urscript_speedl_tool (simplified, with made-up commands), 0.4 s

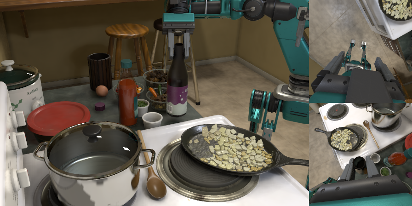R 73 333 931, 1 76 -64, -100 0 -2, 34. L 451 281 872, 0 100 0, -91 0 40, 94. Camera 544, 0 47 88, 100 0 0

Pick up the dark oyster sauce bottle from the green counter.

right: speedl(in_tool([-0.012, 0.000, 0.013, 0.00, 0.00, -0.02]), a=5)
right: rq_move(254)
left: speedl(in_tool([0.000, 0.000, 0.000, 0.00, 0.00, 0.00]), a=5)
left: rq_move(0)
